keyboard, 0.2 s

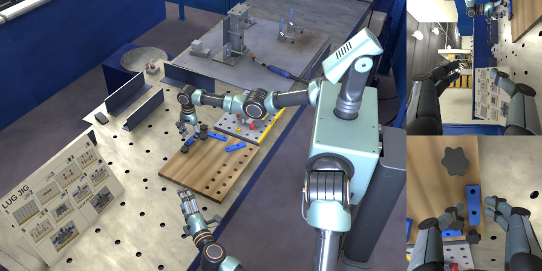R -99 1232 1363, 0 100 0, -82 0 58, 37, tips 0 -28 145, 12 26 146, -12 26 146. L -96 1027 818, -40 -2 92, -5 100 0, 55, tips 0 37 145, 12 -35 146, -12 -35 146. Base. Camera 1283, -2 67 74, 100 3 0

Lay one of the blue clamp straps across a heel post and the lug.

-
